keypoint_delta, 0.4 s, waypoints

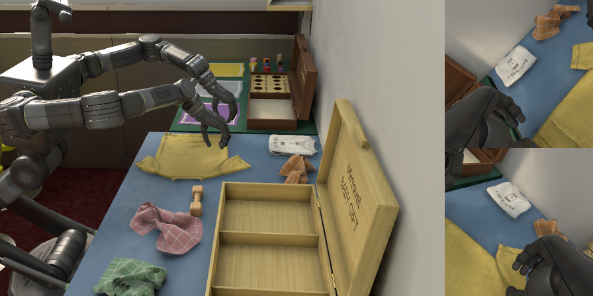R -34 675 1309, 0 100 0, 99 0 10, 24, tips 15 27 124, 21 66 126, 4 67 126, -13 67 122, -28 69 109. L -4 681 1522, 0 100 0, -96 0 27, 23, tips 15 -28 125, 21 -66 125, 4 -66 125, -12 -66 122, -28 -68 110. Base. Camera 1561, -1 47 88, 100 1 0

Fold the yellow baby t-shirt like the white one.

R601536487505501503497501497t500500500i500500500m500499500r500500500l500500500 L501531494500500497501500503t500500500i500500500m500500500r500500500l500500500 B500500500
